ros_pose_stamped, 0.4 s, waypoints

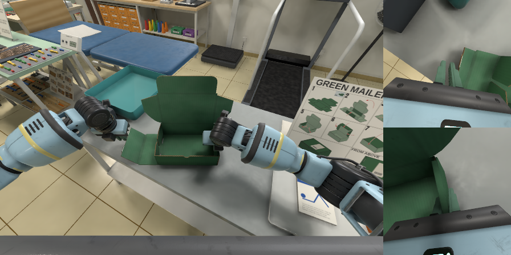R 553 -97 20, 46 -1 -89, -2 -100 0, 9. L 556 289 49, 29 0 -96, 0 -100 0, 9. Base. Head 0 49. Camera 169 0 555, 66 0 -75, 0 -100 0
right_pose: {position: {x: 0.5534, y: -0.0971, z: 0.0204}, orientation: {x: 0.972, y: -0.010, z: 0.236, w: 0.004}}
right_gripper: {position: 0.0093}
left_pose: {position: {x: 0.5560, y: 0.2885, z: 0.0493}, orientation: {x: -0.990, y: 0.003, z: -0.144, w: 0.002}}
left_gripper: {position: 0.0093}
base: {forward: 0.0000, left: 0.0000, turn_left: 0.000}
head: {pan: 0.002, tilt: 0.852}

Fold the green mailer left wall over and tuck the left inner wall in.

right_pose: {position: {x: 0.5548, y: -0.0990, z: 0.0143}, orientation: {x: 0.970, y: -0.012, z: 0.242, w: 0.006}}
right_gripper: {position: 0.0074}
left_pose: {position: {x: 0.5578, y: 0.2318, z: 0.0190}, orientation: {x: -0.990, y: 0.004, z: -0.144, w: 0.000}}
left_gripper: {position: 0.0070}
base: {forward: 0.0000, left: 0.0001, turn_left: 0.000}
head: {pan: -0.001, tilt: 0.851}
